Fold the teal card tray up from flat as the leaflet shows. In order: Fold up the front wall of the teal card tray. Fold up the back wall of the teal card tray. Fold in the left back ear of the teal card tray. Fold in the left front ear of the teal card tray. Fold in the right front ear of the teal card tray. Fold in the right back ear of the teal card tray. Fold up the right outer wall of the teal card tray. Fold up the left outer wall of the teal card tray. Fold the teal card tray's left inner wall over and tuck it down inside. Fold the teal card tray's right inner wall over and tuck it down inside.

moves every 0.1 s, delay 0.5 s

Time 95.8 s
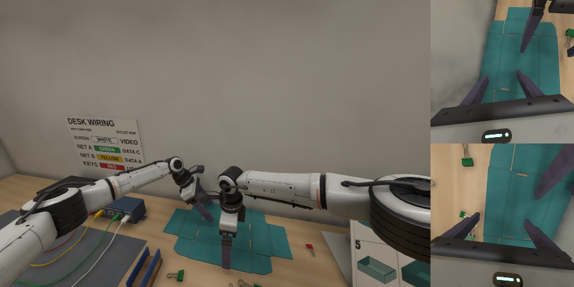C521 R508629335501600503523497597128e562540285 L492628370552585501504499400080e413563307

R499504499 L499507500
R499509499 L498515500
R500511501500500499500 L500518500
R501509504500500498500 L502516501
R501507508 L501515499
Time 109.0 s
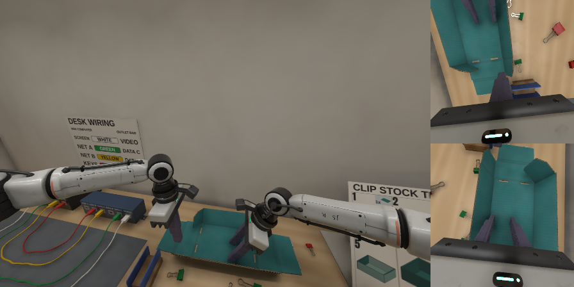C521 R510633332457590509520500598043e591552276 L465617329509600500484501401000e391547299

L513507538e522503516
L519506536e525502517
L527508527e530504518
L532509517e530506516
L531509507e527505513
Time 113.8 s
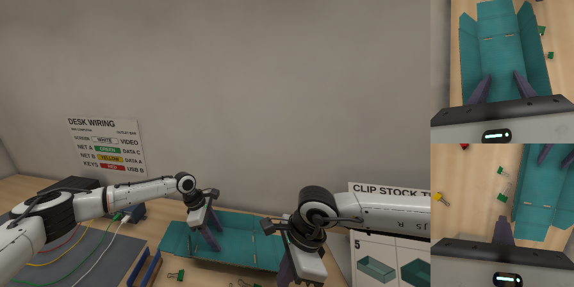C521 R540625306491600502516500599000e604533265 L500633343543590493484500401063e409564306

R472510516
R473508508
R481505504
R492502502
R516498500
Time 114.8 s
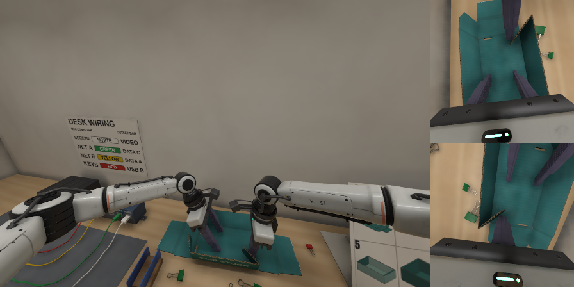C521 R526632329492600501516500599000e584542279 L500633343543590493484500401063e409564306

R515481542506500499500
R514487545509500498500
R513497546511500498500
R511508544512500498500
R508522528509500498500
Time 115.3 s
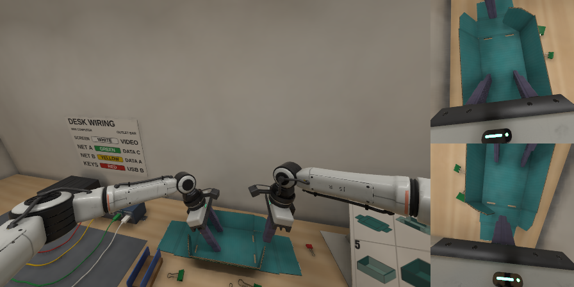C521 R541623338491600503516499599000e589539277 L500633343543590493484500401063e409564306

R502531507503501499500
R497525484496501501500
R494513467491500501500
R489506463489500501500
R480508465489500502500
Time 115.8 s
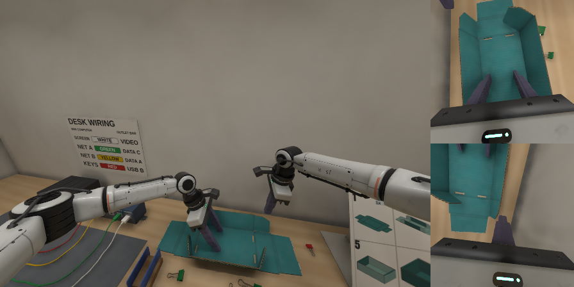C521 R549618362494598519515483597000e581541281 L500633343543590493484500401063e409564306

R472509474491500502500
R468510484494500501500
R468510495496500501500
R472508502
R480506504
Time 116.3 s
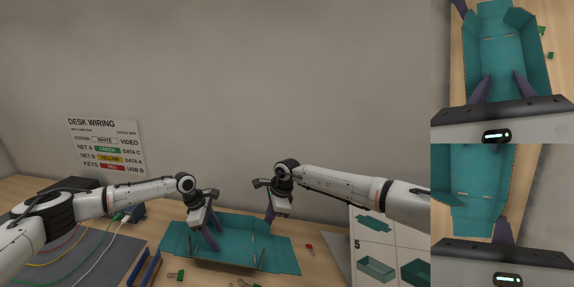C521 R547627353494599511516490598000e584544280 L500633343543590493484500401063e409564306

R492503503
R518499498e515493495
R540497491 Le501501500
R548497483500500498500
R547499478499499496514
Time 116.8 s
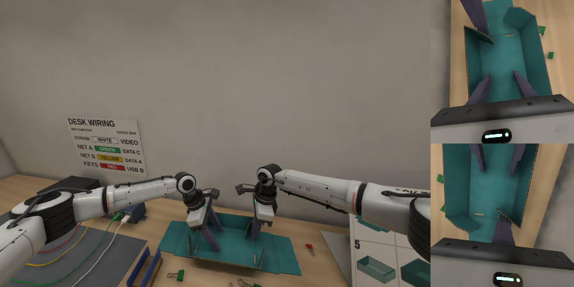C521 R531631345492600501517500599000e576547283 L500633343543590493484500401063e409564306

R546502478499498495509
R547505482499496495519
R546507486498495495500
R542508490498495495506
R528506494499496496500
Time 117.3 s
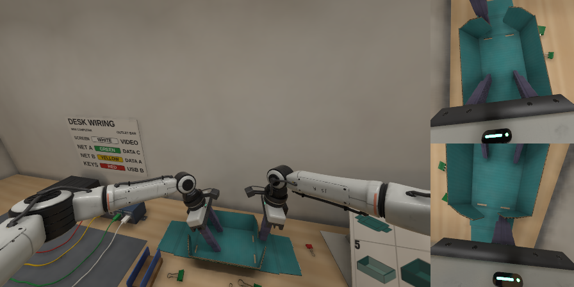C521 R542631341493600502516500599000e585544279 L500633343543590493484500401063e409563306

R512504498
R504502500
hold
R500501501
hold
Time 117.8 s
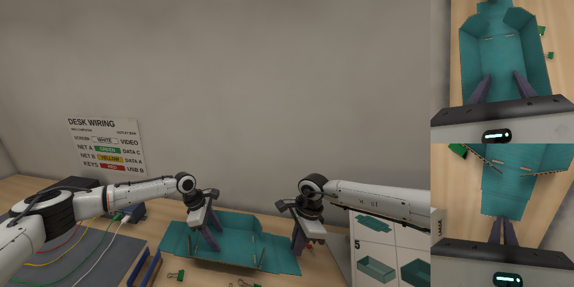C521 R567633331502600500509500600016e601542270 L500633343543590493484500401063e409563306

hold
hold
R497505501
R494508501
R492506501
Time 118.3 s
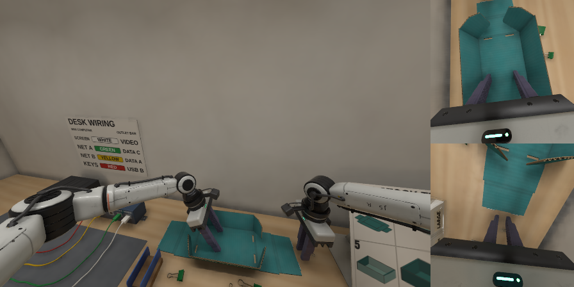C521 R570633330504600500507500600020e602542269 L500633343543590493484500401063e409563306

R491503502
R493501502501500500500
R493501502504500500500
R493499502510499500500
R493498502515500501500
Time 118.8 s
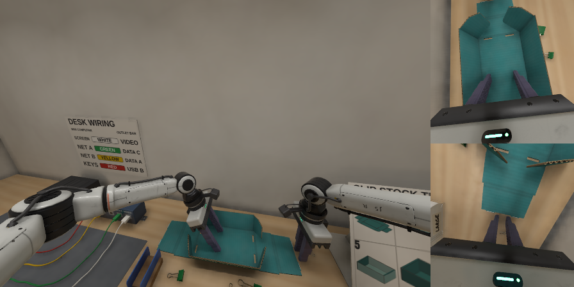C521 R569635330504600500508500600020e601542269 L500633343543590493484500401063e409563306

R493498501511507501500
R493498500504513503500e501493498
R493493500501509509500e508497492
R492485502502501515500
R487475503500498517500
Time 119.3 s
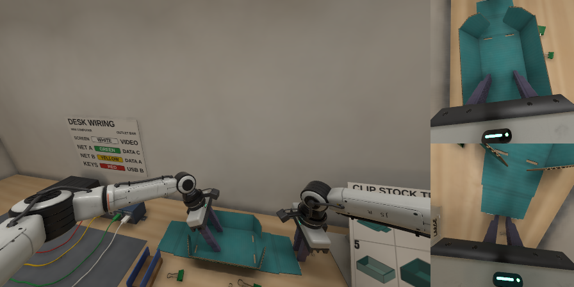C521 R568635331507599510508489599020e602541268 L500633343543590493484500401063e409563306

R481468504498498516500
R475466505495498513500
R472469506493498510500
R467473507493496508500
R463477508494494505500
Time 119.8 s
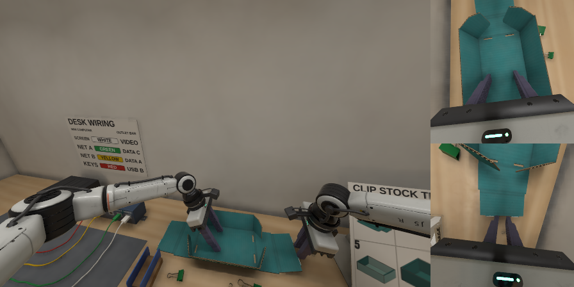C521 R566629330496598518522483596020e609538262 L500633343543590493484500401063e409563306

R458482508497496503500
R455488508499499501500e474490518
R455498509
R455508509
R460518507
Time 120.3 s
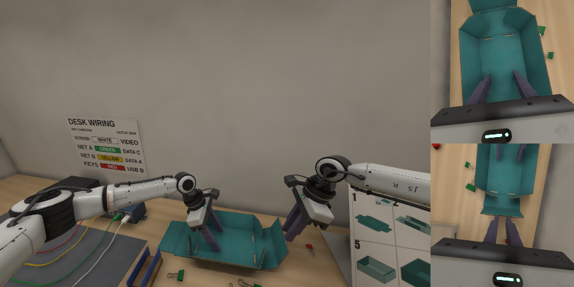C521 R552612333476597506519498598020e607537264 L500633343543590493484500401063e409563306

R468522506
R482519504
R495509502
R509494500
R520481498
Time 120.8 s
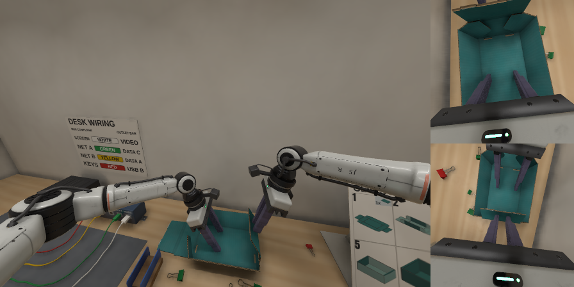C521 R528610337475597504516500599020e591534275 L500633343543590493484500401063e409563306

R527470497
R526466497
R506478500500500501500
R484496504500500502515
R475519506500500504500
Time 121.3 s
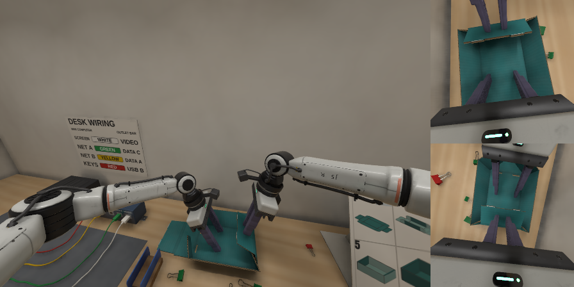C521 R524612337475597504516500599020e587537278 L500633343543590493484500401063e409563306

R476537506500500506529e492519508
R478544505501500507500
R478543505502500507529
R478544504501500507500
R480542504501500506500
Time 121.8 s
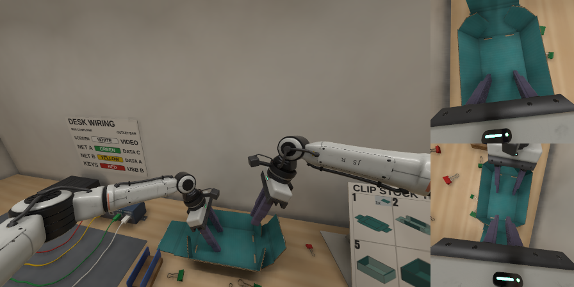C521 R526602337472596505516500599020e591532274 L500633343543590493484500401063e409563306

R488532503501500504500
R496521502 L500513496
R499516502 L500507496
R499514501 L499497497500500502471
R499513501 L492480498500500507500
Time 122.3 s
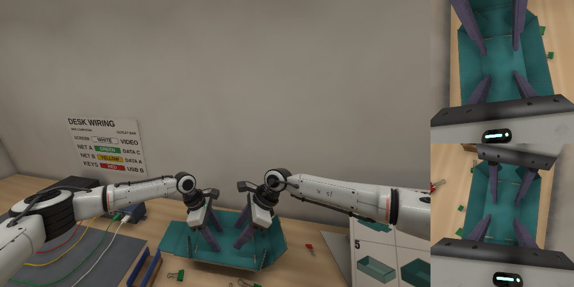C521 R514626339461592506516501599064e587546278 L500633343543590493484500401063e409563306

L483464504502500511460
L477461505502500512460
L471465506502500512500
L462479507501500511500e491478498
L455495509501500511500
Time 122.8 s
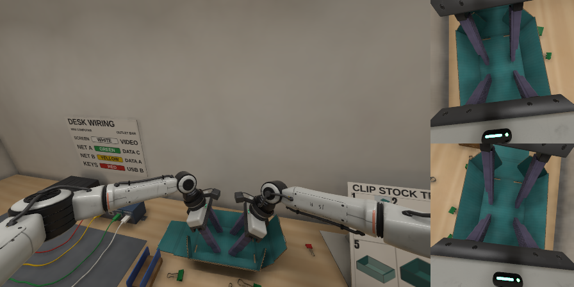C521 R511633340458590507516500599064e585553279 L499631341540591493484500401064e409563306

L453505509501501510500
L454510509501502509500
L456517509500502508500
L459524509500503507500
L460527508501503506500e486504492
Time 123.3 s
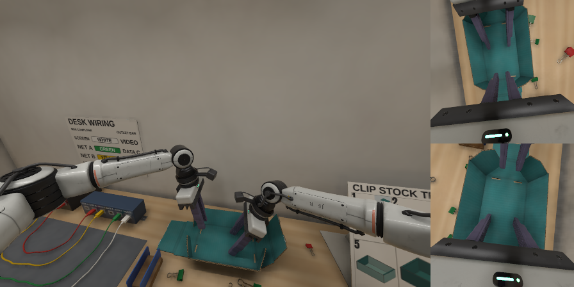C521 R511633340458591507516500599064e585553279 L482614344519598498484501401020e406549307

L460527508501503505500
L461526508501503505500
L464524507501503505500
L477515505
L491507503500501501500
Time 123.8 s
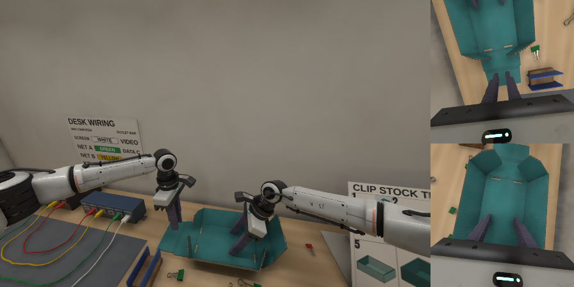C521 R511633340458591507516500599064e585553279 L458622348504600499480500402020e398550303

L498503502
L500502502500500501500
hold
hold
L503505501
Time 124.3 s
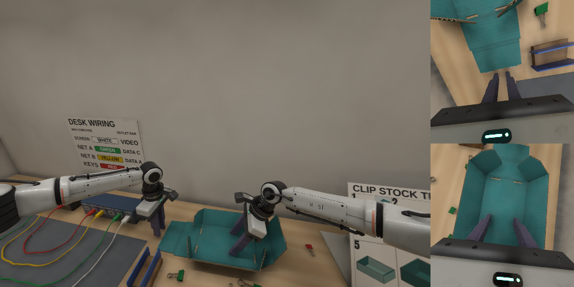C521 R511634340458591507516500599064e585553279 L441633351497600501476500403020e391553298

L506508500
L508507500
L509504500
L507501500501500499500
L508501500504500498500
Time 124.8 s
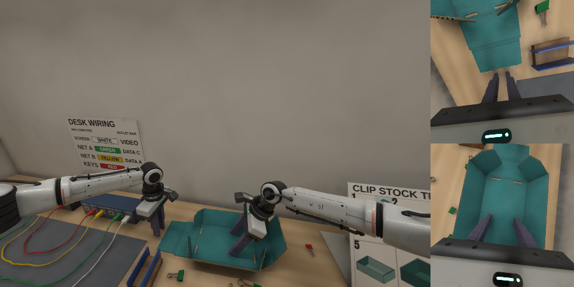C521 R511634340458591507516500599064e585553279 L441634351496600501475500403020e391553299

L507499500510501496500
L507498500514500495500
L507498499509493496500
L507498498502487496500e497496498
L507494499499492491500
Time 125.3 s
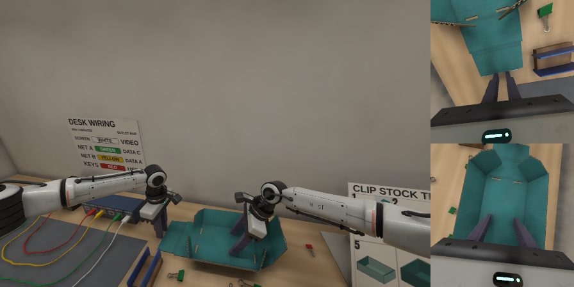C521 R512634340458591507516500599064e585553279 L443635351496600503476502403020e393554299

L509486499497499485500
L514475499495502484500
L519467498493502485500
L524467497491502488500
L528470497490502492500
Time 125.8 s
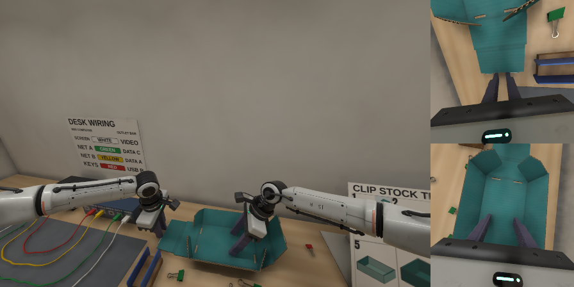C521 R511633340458591507516500599064e585553279 L443633351498598518489518402020e386553295

L534473497491504496500
L538476496492506497500
Re499506500 L542482495e526491519
L545488495
L546498494
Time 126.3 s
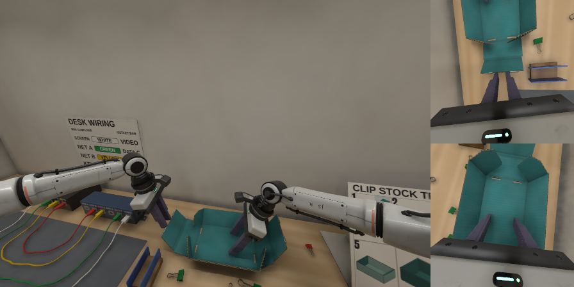C521 R511633340458591507516500599064e585553279 L451618349522597506490508401020e383550292

L545508494
L539518495
L532522497
L518519499
L505510501
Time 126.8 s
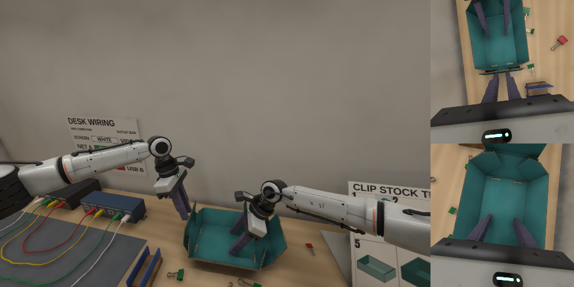C521 R511633340458591507516500599064e585552279 L474606346526597496484500401020e396546302

L490495503e493493498
L479485505
L474484505499497501500
L474488505498494502500
L475489505498493501500
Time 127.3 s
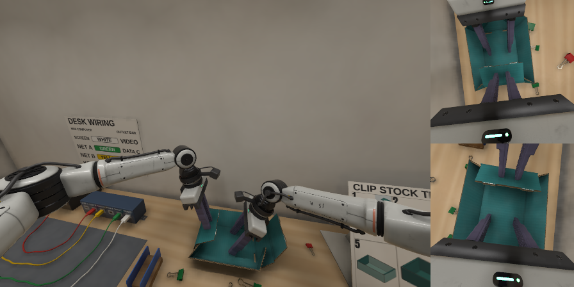C521 R511633340458591507516500599064e585552279 L490614343526597496484500401020e408549308

L475489505498492501500
L471489506496488502500
R499512500 L468490508495484503505
R499506500 L470494508496482502500
R500498500500500499540 L475499506496482501500
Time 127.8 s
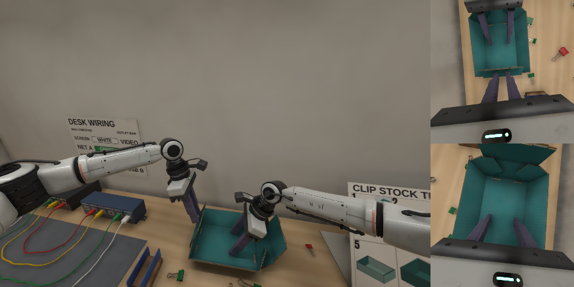C521 R511633340458591507516500599064e585553279 L478607345525597496490499400020e401546305

R505486499499500494540 L478501504495482500500e489496492
R510473498498500490540 L480501503495482500503
R514469497498500488540 L481501503496482500500
R517472497498500487530 L483503503495482500500
R520475497498500487500 L489507502495482500500
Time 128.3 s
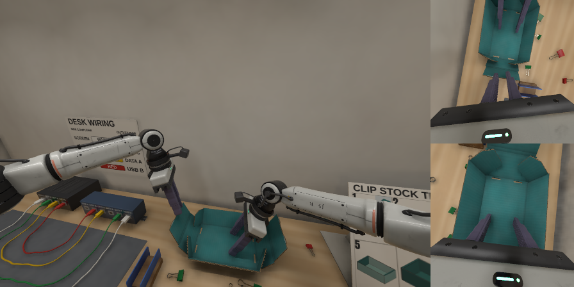C521 R511633339459591507516500599064e585552279 L463602347523597497518492402025e393544299

R520478497498500488500 L496510500495482501500
R523487497498500489500 L499512500495482501500
R527497497498500490500e499488498 L500512500495482500500
R529502496498500491500 L499512500495482499500
R527502496498499491500 L499511500495483499500
